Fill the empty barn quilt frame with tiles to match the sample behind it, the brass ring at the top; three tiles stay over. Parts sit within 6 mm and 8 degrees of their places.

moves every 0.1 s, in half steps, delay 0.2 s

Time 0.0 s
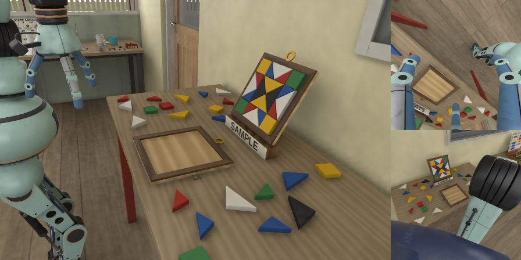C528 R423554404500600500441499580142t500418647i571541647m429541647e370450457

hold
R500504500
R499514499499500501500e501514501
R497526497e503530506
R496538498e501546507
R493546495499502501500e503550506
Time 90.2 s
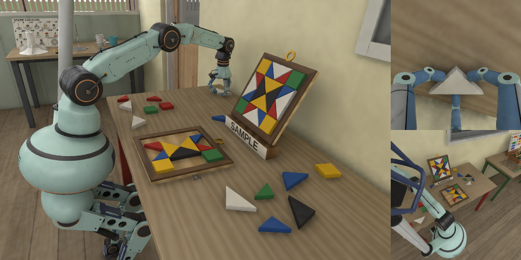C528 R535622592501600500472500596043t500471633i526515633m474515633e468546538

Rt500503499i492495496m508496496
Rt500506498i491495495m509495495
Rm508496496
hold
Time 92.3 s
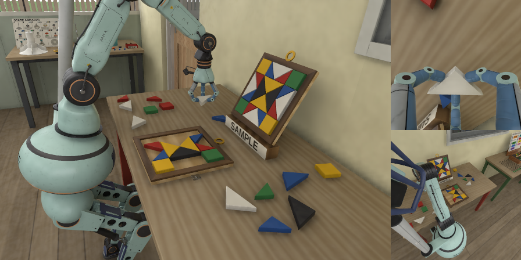C528 R507610531501600501591499542041t500470633i524513632m476514632e441498503

R449500384497578503500
R448500383499578501500
R446500384499576501500
R448500383499578501500
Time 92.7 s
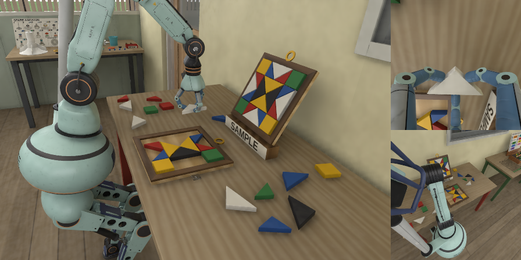C528 R495610505500600501598500483041t500470633i524513632m476514632e429492495

R449498384497578503500
R448498383497578503500
R446500381497578503500
R446502381497576503500
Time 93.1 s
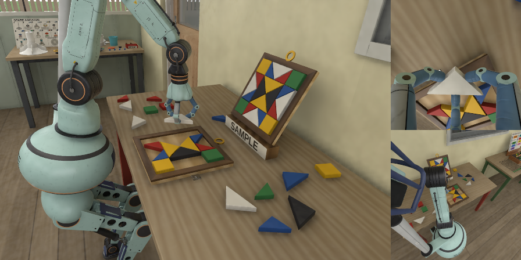C528 R483610480500600502572501431041t500470633i524513632m476514632e421489492

R449506384497576503500
R449512387497574503500
R459516407497560500500t500505497i492498497m507496497
R471518432497544500500
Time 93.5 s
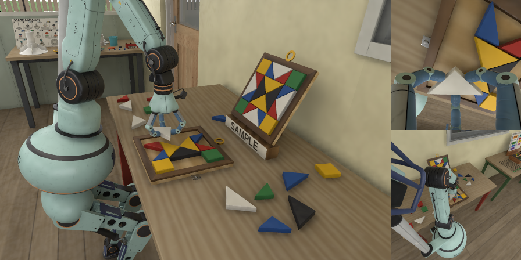C528 R471611454500600502521502402041t500470633i524513632m476514632e420489490

R485510465497522503500
R498504489497506503500
R501500499
hold
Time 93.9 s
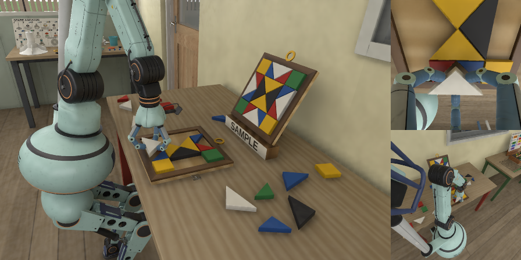C528 R464614440500600501486501401041t500470633i524514632m475514632e424490484

R501500499
R503506500500498500500
R504510502500496500500
R503514503
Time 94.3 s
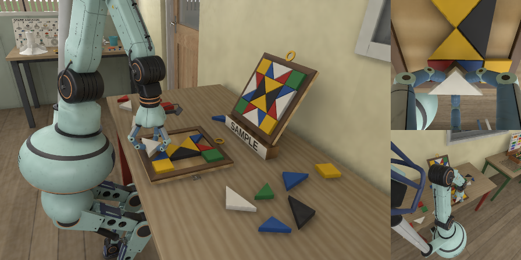C528 R465614439500600500486500401041t500470632i524514632m475514632e424490484

R501516501
R503510500
R507502499
R506500500
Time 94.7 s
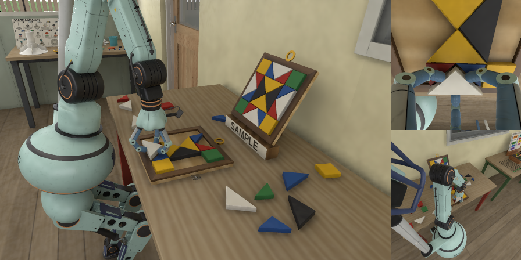C528 R465617440500600500488500401041t500470632i524514632m475514632e426490483

hold
hold
Rt500504499i494499498m506497498
Rt500501499i498499499m502499499
Rt500499500i501500500m499500500
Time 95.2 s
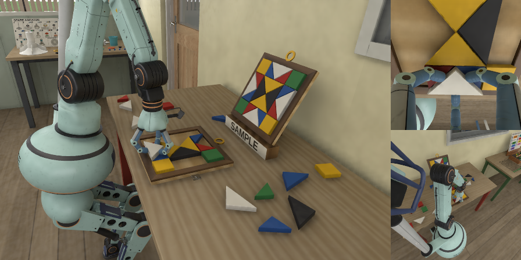C528 R466617440500600500488500401041t500470632i524514632m475514632e427491482

Rt500497500i503501500m498501500
Rt500496501i503502500m498502501
hold
Rt500499501i502501501
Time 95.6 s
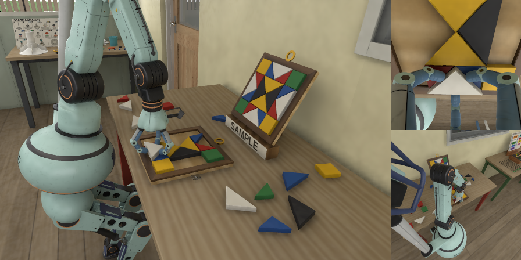C528 R466617440500600500488500401044t500469633i525514632m473514633e427491482

Ri501501501
Rt500501500i501501501
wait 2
R500480500t500505499i496498499m504498499
R501462504
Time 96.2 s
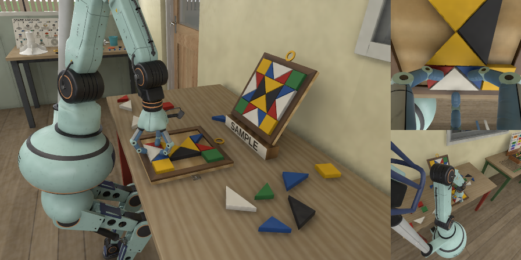C528 R466617440500600500488500401049t500467634i528516633m472516633e427491482

R501468528500494500500
R501486558500486500500i498499500
R503494592500476500500i499499500
R501494618500470500500t500501500
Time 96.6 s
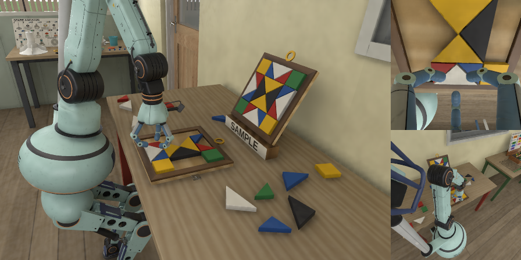C528 R466612442500600500490500401041t500471633i525515633m475514633e422489486

R497496630501468499500
R496498633503468500500
R495500631503468500500
R492500631503468500500
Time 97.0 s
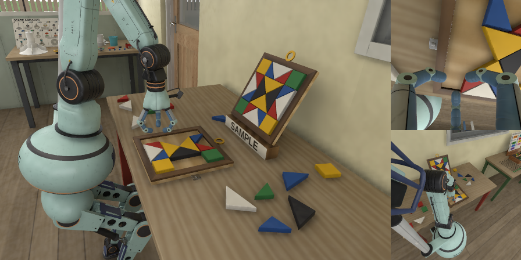C528 R466610466500600499510499401039t500472633i524514633m476514633e411487494

R490500611504472499500
R494500562
R499500517504496502500
hold
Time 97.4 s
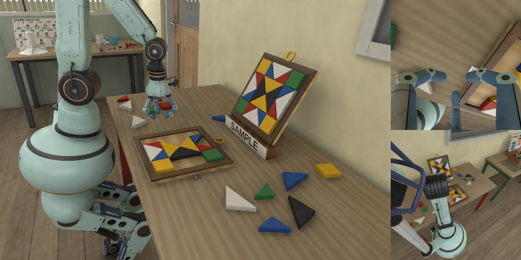C528 R464610493500600498533498406039t500473633i524514633m476514633e404486492

R500500500
hold
hold
hold
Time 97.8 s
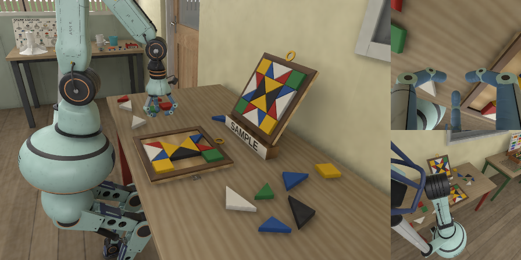C528 R464610495500600500535500406039t500473633i524514633m476514633e404486491

hold
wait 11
R502500526500494500500
R503500554501488499500
R502500582501482499500
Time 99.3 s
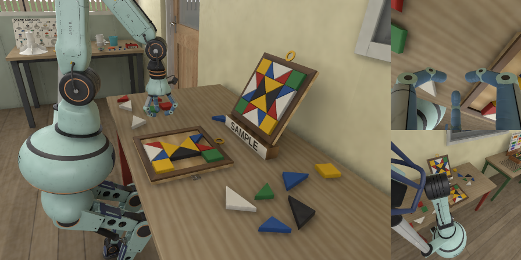C528 R464610496500600500535500406039t500473633i524514633m476514633e404486491

R499500603500476500500
R495502613500474500500
R490500614503474500500
R483500612503472500500
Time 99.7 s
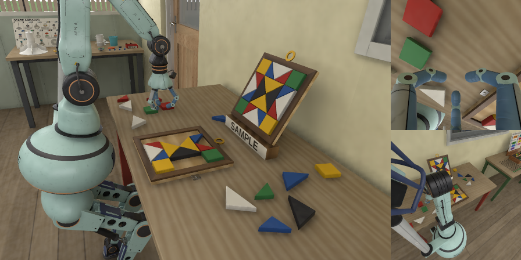C528 R464610514500600499549499413039t500473633i524514633m476514633e407486490

R478500612503472500500
R473502611503474503500
R469504609503474503500
R465512607503474500500
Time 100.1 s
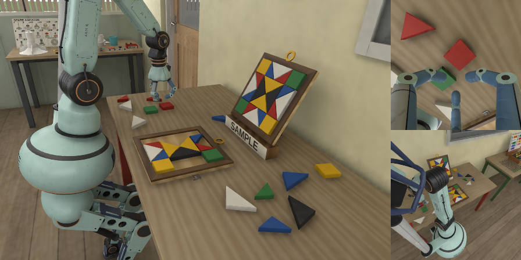C528 R460610539501600499566499425039t500473633i524514633m476514633e415488493

R463520599503476500500
R466524579501480501500
R475524555501486501500
R486516529503492500500
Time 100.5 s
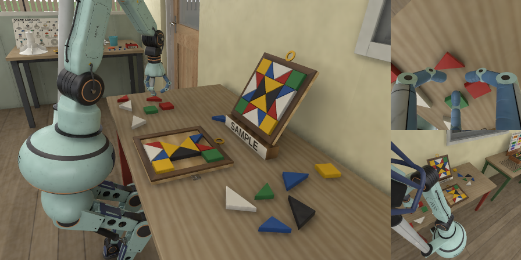C528 R454612559501600499577499437039t500473633i524514633m476514633e422491504

hold
hold
R501500499501500501500
hold
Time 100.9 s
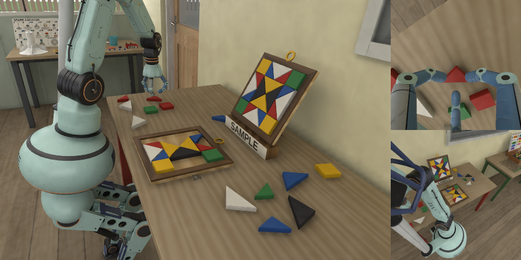C528 R450616566501600500582499442039t500473633i524514633m476514633e424493510

R500500500
R500502500
R501516499500496500500
R504532499500494500500
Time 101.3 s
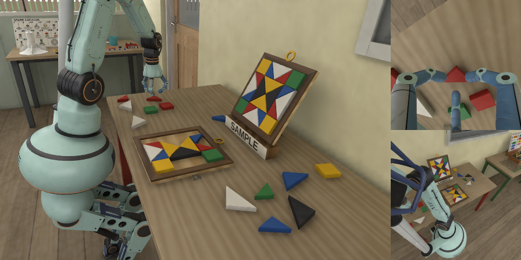C528 R450616566500600500582500442039t500473633i524514633m476514633e424493510

R503534500500496500500
R500526500
R499514499
hold
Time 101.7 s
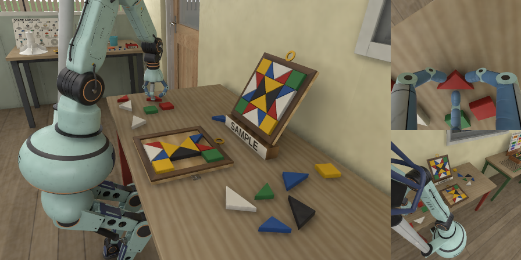C528 R451622566500600500583500445039t500473633i524514633m476514633e427495513

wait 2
Rt500505500i496498500m504497500
hold
Ri496498500m504498500
Rt500503500i496497500m504498500
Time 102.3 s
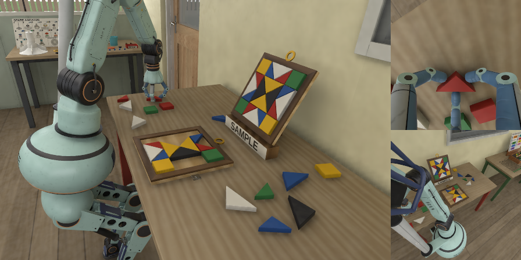C528 R451623566500600500583500445037t500474633i523513633m477513633e427495514

Ri496497500m501500500
Rt500499499i498499499m502499499
Rt500501498i495498497m505497497
Rt500502498i495497496m507496496
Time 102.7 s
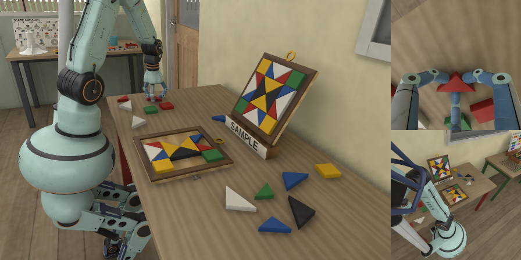C528 R451623566500600500583500445029t500478633i519511633m480512633e427495514

Ri495498497m506497497
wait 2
Rt500503498i495498497
R500496500m506497497
R500470500
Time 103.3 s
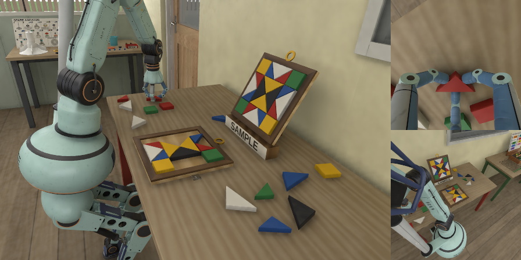C528 R451623566500600500583500445028t500477632i519510632m481511632e427495514

R502446496499498501500i494498497
R507448475499494501500
R514464450500488500500t500504498i494497496m507496496
R522474415500478500500i493497496
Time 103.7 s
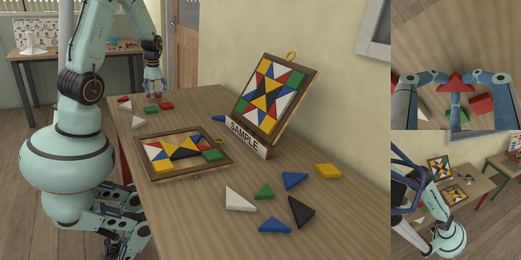C528 R451617566500600500584500445028t500477632i519510632m481511632e425493510

R528478388500472500500
R530486375500468500500
R530496373497468500500
R532500371497468500500
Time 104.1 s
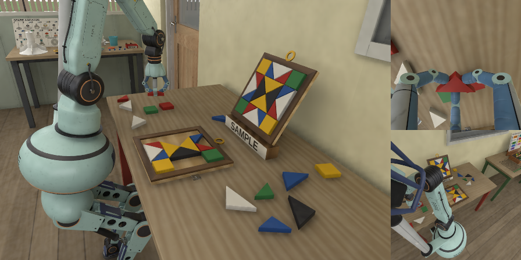C528 R455610549500600501591501458028t500477632i519510632m481510632e418489497

R533500373497468500500
R532500371496466498500
R530500370496466498500
R530502370496468498500
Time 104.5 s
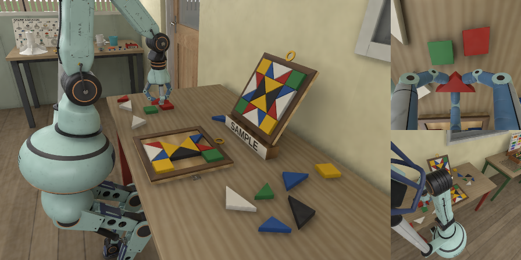C528 R462610521499600502598501482028t500477632i519510632m481510632e409487490

R530502373496468498500
R532500371496468498500
R532500371497468500500
R530502370496468501500
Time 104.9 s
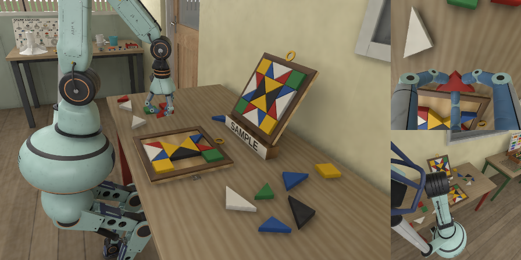C528 R469610493500600502600500507027t500477632i518510632m481510632e408486492

R530504370494468500500
R532502371496468498500
R530502370497468500500
R530508370496468501500
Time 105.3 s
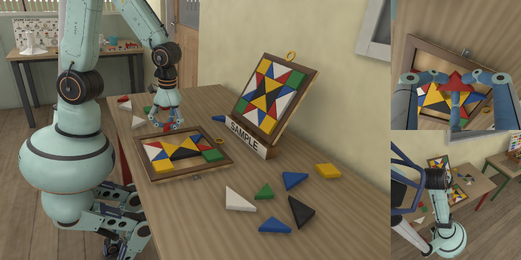C528 R476610466500600502595500531027t500477632i518510632m481510632e419488491

R529514377496468501500
R525518399497474500500
R518518427497482500500
R509512459497490500500
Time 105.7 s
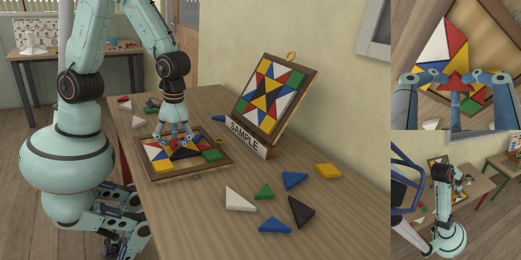C528 R482611438499600501585500553027t500477632i518510632m481510632e432493480

hold
R501502499
Rm507495496
hold
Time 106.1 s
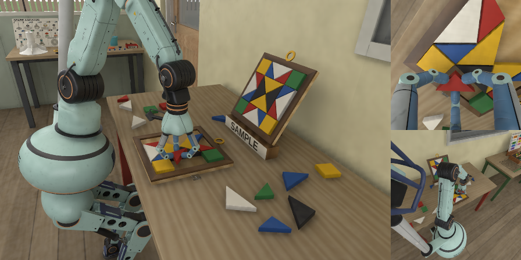C528 R485613428499600501580500561027t500477632i518510632m481510632e438495474

hold
R496502498499498499500
R493508498500496500500
R494514500
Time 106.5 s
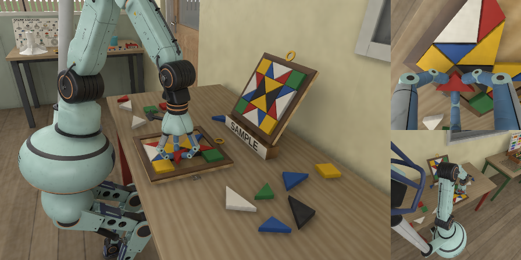C528 R485614428499600500580500560027t500477632i518510632m480510632e438496474

R497520500
R499514501
R497504503
hold
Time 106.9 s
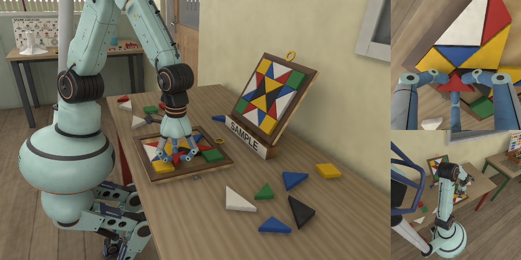C528 R484616428499600500579500562027t500477632i518510632m480510632e439496473

hold
hold
Rt500502499i497499499m504497498
Rt500500499i499500500m501500500
Rt500498500i502501500m498501500
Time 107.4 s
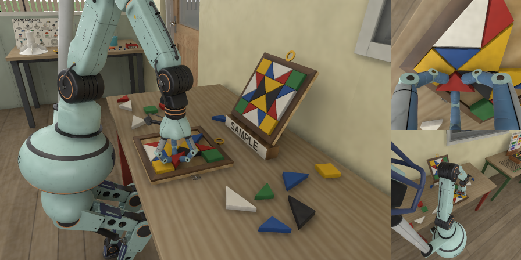C528 R483617428499600500579500562027t500477632i518510632m480510632e439496473

Rt500496500i504502500m496502500
Rt500496500
Ri503502500m497502500
Rt500499500i502502500m499502500
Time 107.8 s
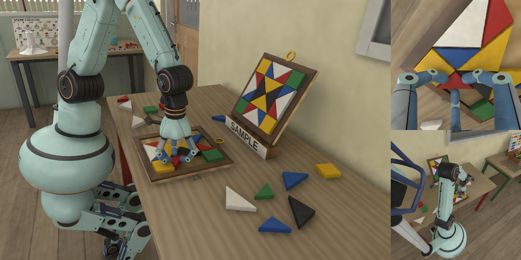C528 R483617428499600500579500562031t500475632i520510632m479511632e439496473

Rt500500501i502502501
Rt500500501
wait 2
R500482500t500495501i505503501m495503501
R502464496499498499500
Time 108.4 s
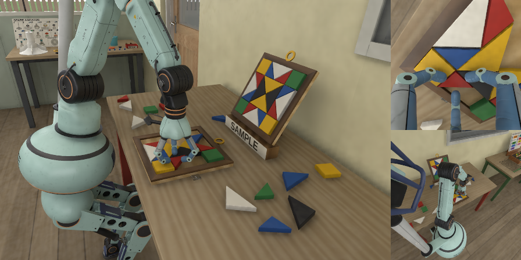C528 R483617428499600500579500562038t500473633i524513633m476513632e439496473

R519470480499484499500m496503501
R542486460500468500500
R568494432500452500500t500499500
R585494412500438500500
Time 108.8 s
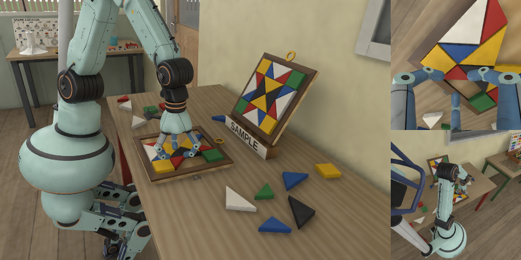C528 R485612426500600500575500566048t500468634i528516634m472516633e437495474

R591498407500432500500
R592502405500430500500
R592510408499430499500
R589520411499434499500
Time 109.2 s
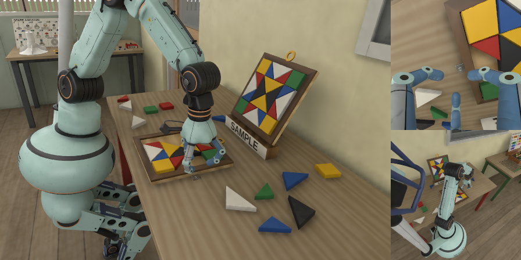C528 R502610409499600500540500592049t500467634i528516634m472517633e449505461

R570526428499446499500
R549528450497462497500
R525516474499482496500
R509506492500494497500
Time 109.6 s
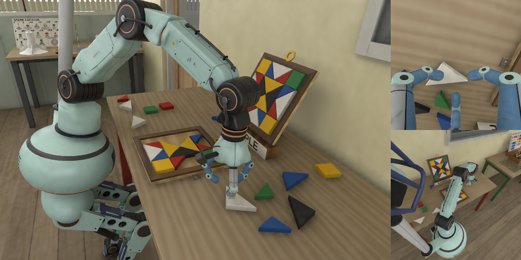C528 R521614391499600501493499600049t500467634i528516634m472517633e461523446

hold
hold
R499516501497502500500
R497532500
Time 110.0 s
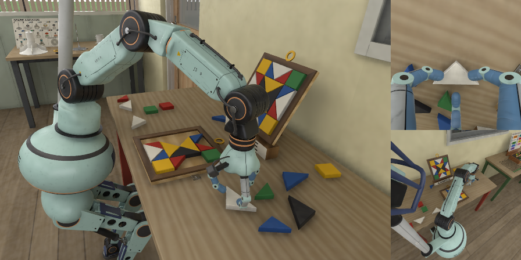C528 R524616388500600501484499599049t500467634i528516634m472517633e463527443

R499532499500502500500
R500524500
R500514500
R500506500
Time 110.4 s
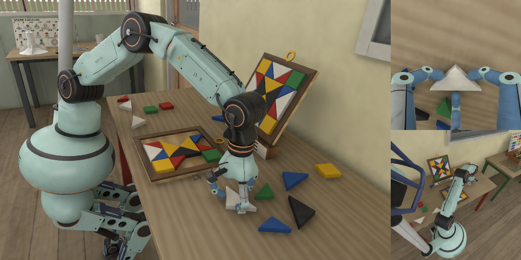C528 R524620387500600500485500599049t500467634i528516634m472517633e464529443

hold
hold
Rt500505499i496498499m504497499
hold
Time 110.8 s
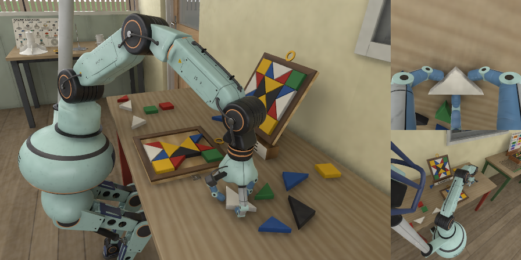C528 R524623387500600500486500599049t500467634i528516634m472517633e464529442

Ri496498499
Rt500497501i499500500m501500500
Rt500499500i496498498m504498498
Rt500503499i493496497m507496497
Rt500505497i491495495m509495495
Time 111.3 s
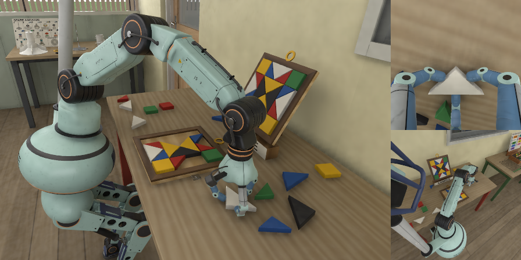C528 R524623387500600500486500599043t500470633i526515633m474515633e464529442

Rt500505498m508496496
hold
hold
R500470500
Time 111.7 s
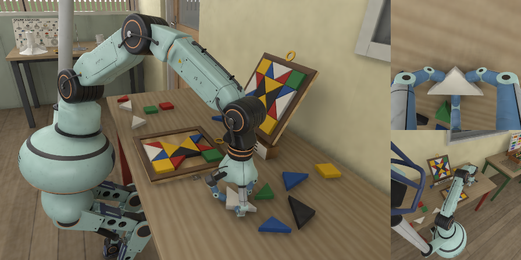C528 R524623387500600500486500599041t500470633i524513632m475514632e464529442

R500444506
R494446527500502500500
R488464552501506501500
R480472585501510501500
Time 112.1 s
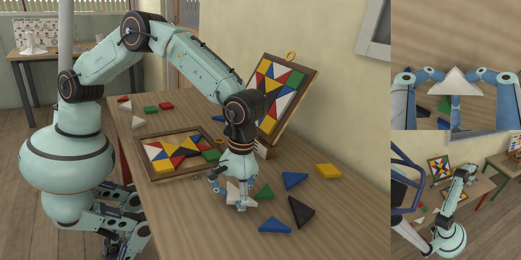C528 R524617388500600500486500599041t500470633i524513632m475514632e463527444

R473478613500514500500
R470486627500516500500
R470494627501514501500
R470498627501514501500
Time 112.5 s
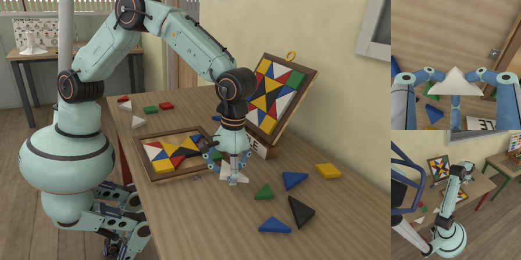C528 R519610405500600499493501600041t500470633i524513632m475514632e458514456

R470500627501516501500
R470504630503516500500
R470510625503514500500
R475514601501510501500
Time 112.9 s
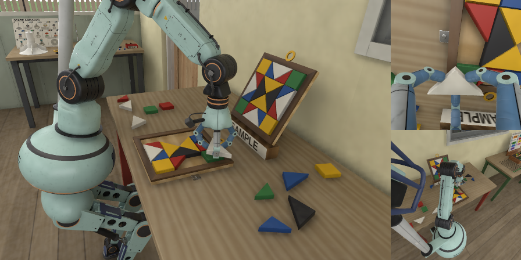C528 R513610430500600499503501600041t500470633i524513632m475514632e449502473

R482516570501508501500
R493510536
Ri492498497
hold
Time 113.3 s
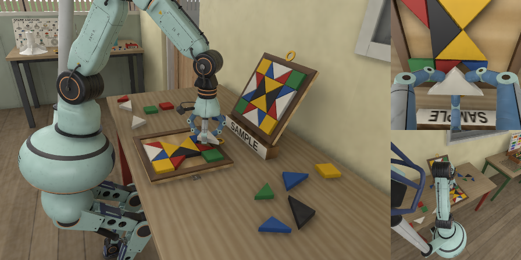C528 R507612454500600499513501599041t500470633i524513632m475514632e443498482

hold
R499510499
R499518499
R499520499
